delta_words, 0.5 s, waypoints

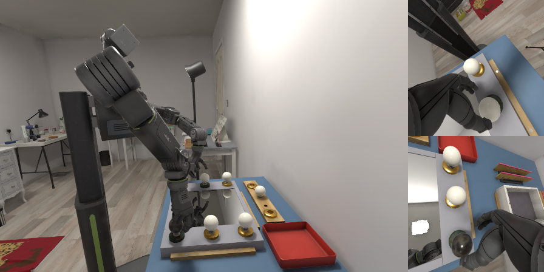R -95 387 555, -38 87 31, 58 48 -66, 64, tips 13 1 104, 20 78 105, 5 77 105, -8 34 56, -17 33 50. L -34 386 942, 47 88 9, 83 -47 30, 62, tips 13 -3 105, 20 -77 106, 5 -77 105, -8 -34 56, -18 -33 50. Base. Camera 506, -1 20 98, 100 4 0

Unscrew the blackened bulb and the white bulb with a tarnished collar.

R left 13 down 33 away 11 close 15t500508500i500493501m500495500r500500498l499500500 L right 19 down 33 away 3 tipaway 0 close 10t500494500i500504500m500505500r500500500l500500501 B500500500
